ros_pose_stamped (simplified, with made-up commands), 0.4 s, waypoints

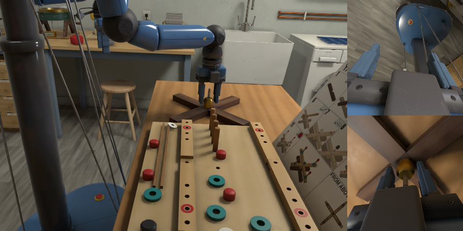R 460 -186 54, 1 0 -100, -98 21 -1, 45. L 165 205 176, 0 0 -100, 0 -100 0, 94. Base. Camera -48 -1035 438, 36 83 -42, 92 -39 3
right_pose: {position: {x: 0.4600, y: -0.1864, z: 0.0540}, orientation: {x: -0.629, y: 0.777, z: 0.000, w: 0.004}}
right_gripper: {position: 0.0450}
left_pose: {position: {x: 0.1651, y: 0.2051, z: 0.1756}, orientation: {x: -1.000, y: 0.000, z: 0.000, w: 0.000}}
left_gripper: {position: 0.0940}
base: {forward: 0.0000, left: 0.0000, turn_left: 0.000}

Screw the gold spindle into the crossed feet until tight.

right_pose: {position: {x: 0.4611, y: -0.1863, z: 0.0533}, orientation: {x: -0.915, y: 0.403, z: 0.001, w: 0.001}}
left_pose: {position: {x: 0.1654, y: 0.2050, z: 0.1755}, orientation: {x: -1.000, y: 0.000, z: 0.000, w: 0.000}}
base: {forward: -0.0001, left: -0.0005, turn_left: 0.000}
